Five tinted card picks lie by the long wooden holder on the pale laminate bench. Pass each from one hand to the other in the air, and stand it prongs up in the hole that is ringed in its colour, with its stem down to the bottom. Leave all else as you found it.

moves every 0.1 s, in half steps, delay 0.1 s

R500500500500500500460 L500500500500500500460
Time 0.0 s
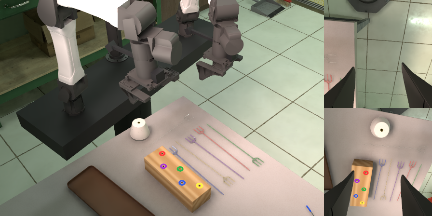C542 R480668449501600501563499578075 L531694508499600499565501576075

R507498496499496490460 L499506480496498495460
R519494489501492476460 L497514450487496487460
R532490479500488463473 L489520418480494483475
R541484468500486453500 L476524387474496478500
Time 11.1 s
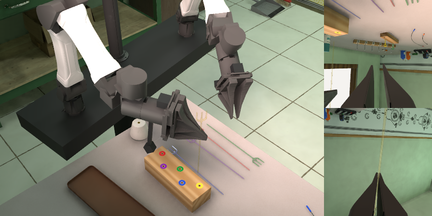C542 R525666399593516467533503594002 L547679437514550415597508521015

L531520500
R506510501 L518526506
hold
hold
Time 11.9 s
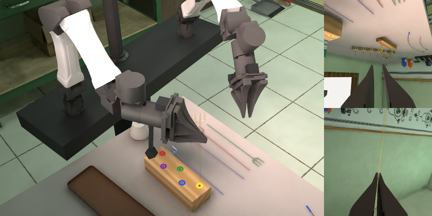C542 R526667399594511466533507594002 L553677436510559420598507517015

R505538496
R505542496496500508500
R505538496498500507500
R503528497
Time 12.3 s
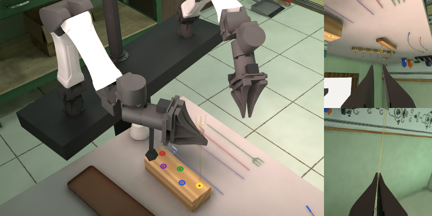C542 R526669398593512466533508594002 L553677436510559420598506517015

hold
hold
hold
R503524500501500504500
R503534500502500506500
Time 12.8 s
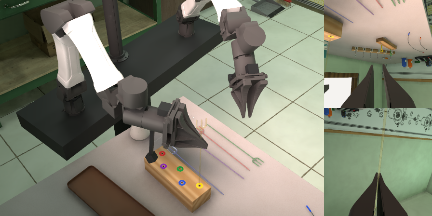C542 R526671398593513467532509594002 L553677436510559420598506517015

R503544500504500507500
R503550500506500508500
R504548499
R504550499
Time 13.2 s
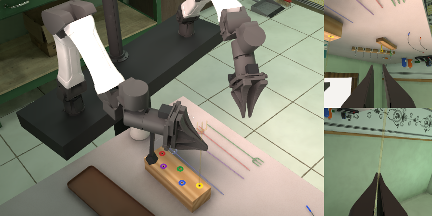C542 R526673398593514467532508594002 L553677436510559420598506517015

R504546499
R503536500502500506500
hold
hold
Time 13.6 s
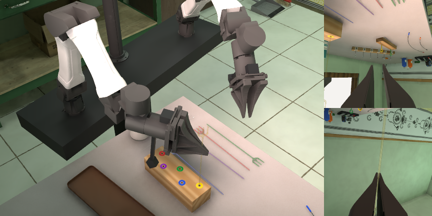C542 R527677397593515467532508594002 L553677436510559420598506517015

R503526503503502500500
R503530503504500499500
R500540503
R494548502506498498500
R493550504
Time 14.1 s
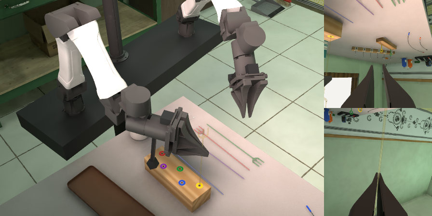C542 R527678397593515467532507594002 L553677436510559420598506517015

R494552505
R494548508
R495542507
R495534507506496501500
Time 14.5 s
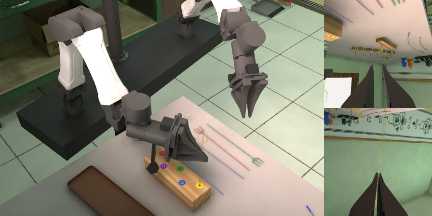C542 R526683397593515467533507594002 L553677436510559420598506517015

hold
R498518504506498501500
R501512504503498500500
R501510504
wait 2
R500510503503498500514 L495492491492510491507
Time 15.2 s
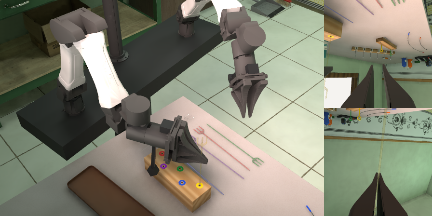C542 R526684397593514467532507594002 L553677436510559420598506517015

L487468485480516483500
L479456484473524473500
R498508504 L472448492467528467500
R488490507499496498500 L472430495464530463500
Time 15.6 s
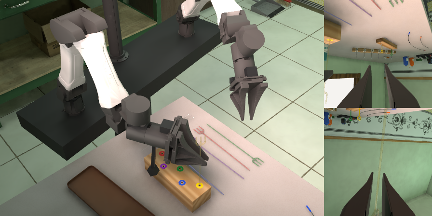C542 R526684397593514467532507594016 L552680436509557419599502513022

R471476512493496498500 L470412492458532459500
R446486516499500506500 L468406490455534459500
R423500520506508513500 L471414493457532461500
R424506522508518525500 L472428497462532461500
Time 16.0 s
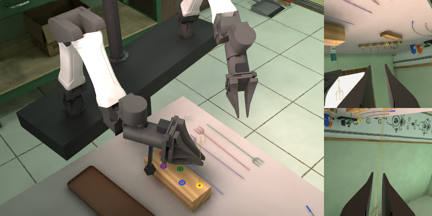C542 R523685398593516467532507594016 L549677438507548412599489502022

R441516526511526535500 L472440500465532461500
R474520532510530544500 L469444503465532461500
R500526537510532546500 L466444503465532461500
R514550551514532554500 L464440504465532461500
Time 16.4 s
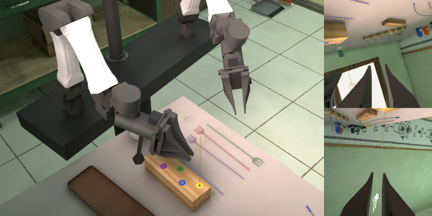C542 R517684401588526460540507591016 L548676440503538408597475493022

R515566550518532556500 L464436504465532461500
R509572548518536558500 L465432505462532461500
R503578547519540560500 L465434505462530461500
R499586545522540560500 L464436507464530460500
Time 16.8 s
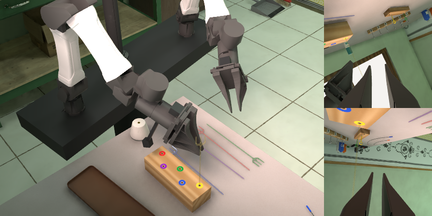C542 R523689410577545455546511588016 L545675442497530405591461485022

R493584542523540562500 L465440508465530461500
R487576532523540559500 L473440512465530461500
R483566520522540555500 L482440515465528461500
R481562511522540552500 L483440517465528461500
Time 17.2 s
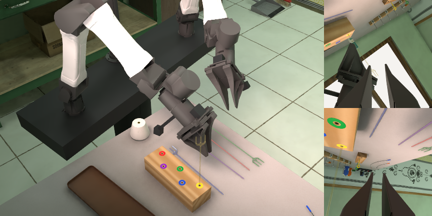C542 R527697417558565451554515583016 L542674444490522403583447480022

R476566502524538550500 L484440518465528461500
R471568488525538549500 L480442517467528460500
R468566474526538546500 L482450515467528460500
R470558465522534539500 L484476516472526463500
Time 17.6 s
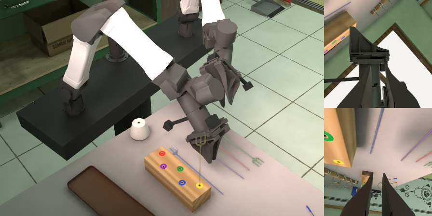C542 R529703416538578451562517576016 L539673446482515403572435477022

R474550462518530531500 L484502516477526467500
R473538465512524524500 L487514516482524469500
R475532476508518519500 L492518515485520473500
R477532491 L495520512489516478500
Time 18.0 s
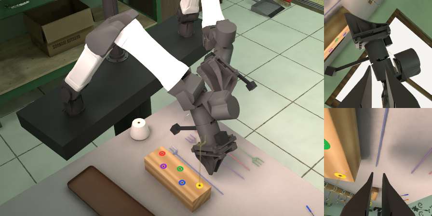C542 R528708410524586454568519570016 L537672448473509404560424476022

R479536500 L499524508
hold
R486528499
hold
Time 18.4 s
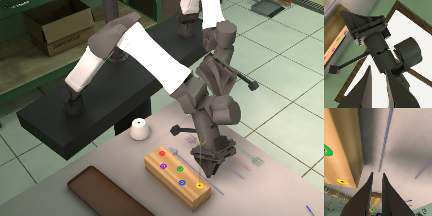C542 R527710410520587455569520569016 L536672448469507405554419477022

L505524506
R489528499
R494532502498504504500
R499538506
R501550507498502504500
R498560507
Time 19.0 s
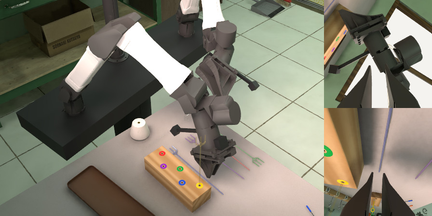C542 R527710411520587455569520569016 L536671448469507405553419477022

R492568509
R491572511501502507500
R491566511
R492558506
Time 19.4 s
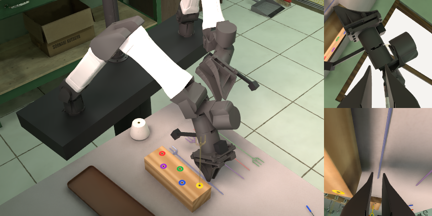C542 R527715411520587455569520569016 L536671448469507405553419477022

R492548506
R491544505
R491544505501502504500
hold
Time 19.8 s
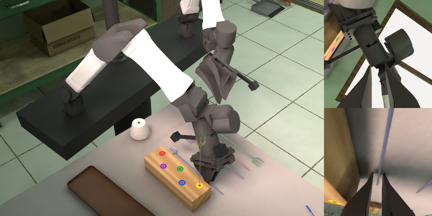C542 R527718411519587455569521569015 L536671448469507405553419477022

hold
R492544506501502504485
hold
R491544505501502504500
hold
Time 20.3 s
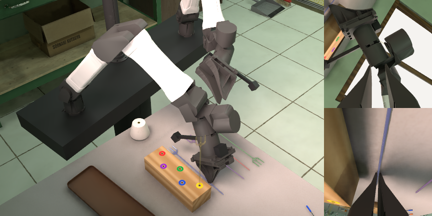C542 R527718411520587454569521569002 L536672448469507405553419477022

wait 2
R490494506501502504500 L488492507491506489500
R492446509503502503500 L469464510482510481500
R493404532510494502500 L449454517477510475500
R489366561520486502500 L430450522474512469500
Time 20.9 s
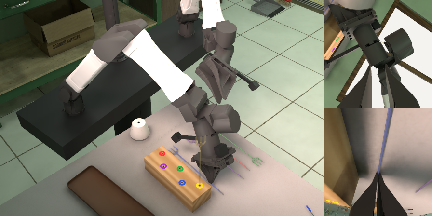C542 R528718411520587454569521569001 L536671448469506405552418478022

R486334590527474498500 L407444526473514468500
R486318614535464495500 L391436529470516465500
R473322630540456495500 L387434530469518466500
R457342635547454500500 L389438533469516466500
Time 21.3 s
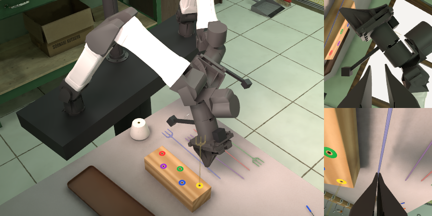C542 R525704418521590463565516575001 L525670451462505407542412479022

R441360623549456503500 L390446534472516466500
R433372601549460503500 L392452536473516468500
R439380577544464500500 L399454532474516469500
R451388557537470495500 L412456529475516474500
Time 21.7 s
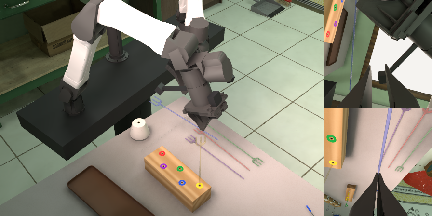C542 R521684433527595484550501586001 L508667455453502411528406483022

R463406536528476493500 L430460525478514480500
R472428523 L450464521482514484500
R480450519513488494500 L467468517
R487464516
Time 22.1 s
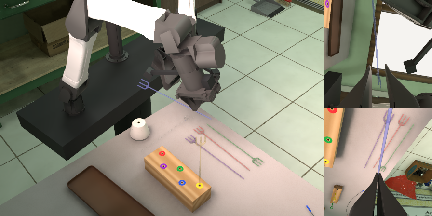C542 R516673438529596500541488590001 L496665458446501416518402487022

hold
hold
L489500496501502502500
L489520481509500505500
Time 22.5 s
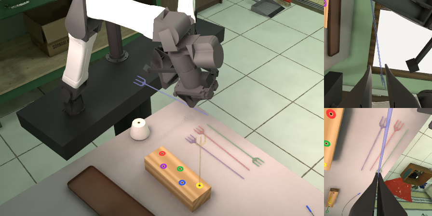C542 R514672440527596504539485591001 L495664458445501416516402488022

L483524467512498505500
L476522455
L470522449509500505500
L469520453
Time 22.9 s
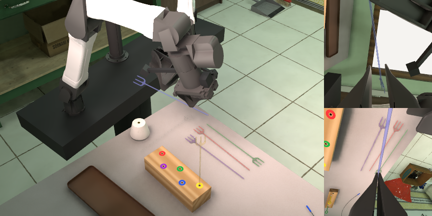C542 R514672440527596504539485591001 L494664455446501416517402488022

L476520462
L483520470
L488518479
hold
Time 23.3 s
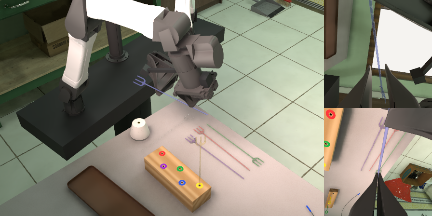C542 R514672440527596504539485591001 L491664451445501417517402487022

hold
hold
L492518491507500502478
hold
hold
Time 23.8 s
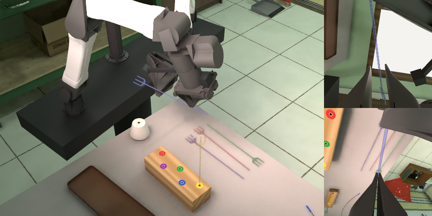C542 R514672440527596504539485591001 L491664450445502416517402487021

L492518491
hold
hold
R502470499498498491513
hold
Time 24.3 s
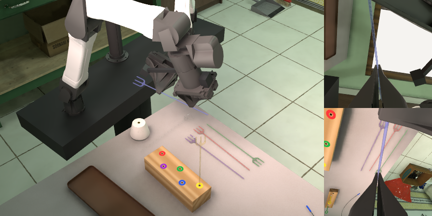C542 R514672440527596504539485591002 L491664450445502416517402487002

hold
hold
R500474500501496494500 L493520495505500503500
R496482501506496501500 L494526502503500503500
R499480496509492498500 L494532508505498506500
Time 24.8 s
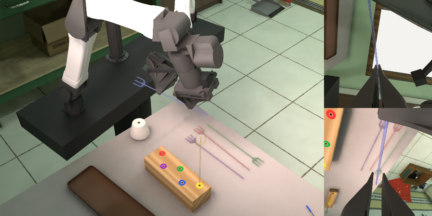C542 R514672440527596504539485591015 L491664450445502416517402486002

R510470487512490490500 L492538509506498510500
R507466474513486478500 L502532499508496519500
R496468461514484467500 L515516477509494529500
R477476457516484463500 L528502456509490539500
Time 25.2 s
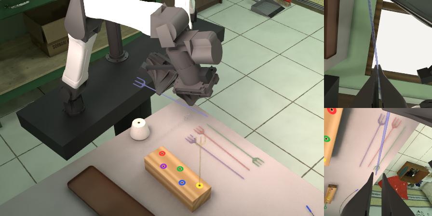C542 R515668439531595507536482591015 L491666450445501416520403486002

R462482451518484459500 L537490441511488548500
R452486455518484456500 L539480428512486552500
R450484456517482455500 L545486426519484557500
R456488456514482454500 L545500426523484559500
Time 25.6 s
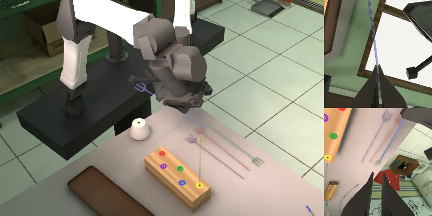C542 R509668431541590515532470590015 L493667445447498415535408481002

R460492458510482455500 L542510426527486561500
R461496460507482458500 L541518424530486561500
R464496463504482461500 L542522423531486562500
R468494464499484462500 L541520421531486565500
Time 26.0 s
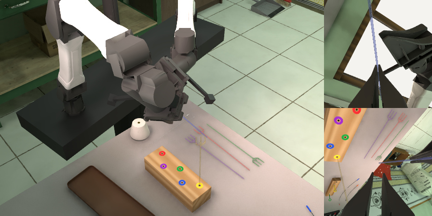C542 R501670423553582523524459588015 L497662435453490412556420479002

R470494465495484465500 L539520418531486565500
R472498469491484471500 L539522415531484565500
R474500472487484475500 L537524414532484567500
R473506473482484481500 L539526413532484567500
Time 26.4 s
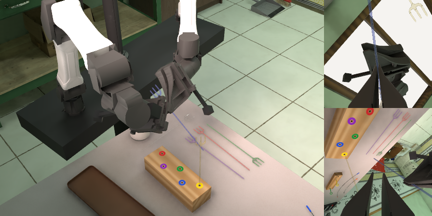C542 R495671417561575526516456588015 L501660425459486410576439476002

R468514472477486488500 L541528411532484567500
R468516472472486492500 L541532411530484567500
R471512472468488496500 L541538411528484565500
R478506477463486497500 L538544421526486562500
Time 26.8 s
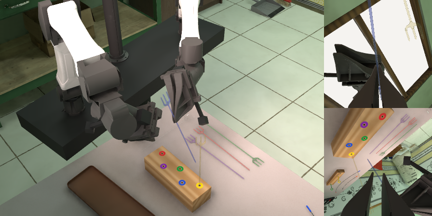C542 R491675414563573525510460591015 L504657412468483407590463476002

R486504483462484498500 L533548433522488555500
R489502491463484500500 L527546451517490546500
R492504496466484503500 L523540468511492535500
R493502501471486503500 L519542482
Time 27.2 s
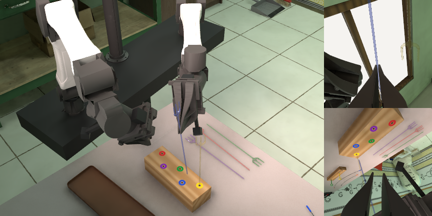C542 R489676413563575520504471595015 L507656402475480405596486478002

R497502503476488502500 L518554490511494517500
L518558493512494511500
L517554496
hold
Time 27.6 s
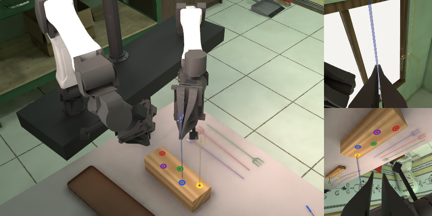C542 R488678413561577517500478598015 L507658401478480405597494479002

L516552494
hold
hold
L512562495514496504500
L507570496518498503500
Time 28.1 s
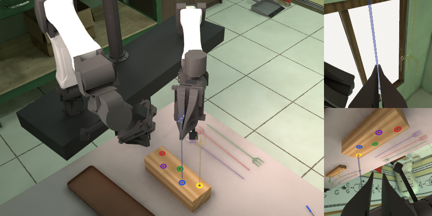C542 R488678413561578516500480598015 L507659401478480404598495479002

L507576496520498502500
L509582495523498502500
L507582496
L509578498
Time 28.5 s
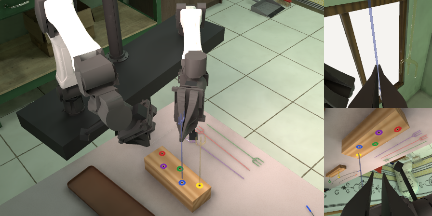C542 R488678413561578516500480598015 L507660401478483404598496479002

L509572498
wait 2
L509564498
L507566496
L507574496
L507584496515498503500
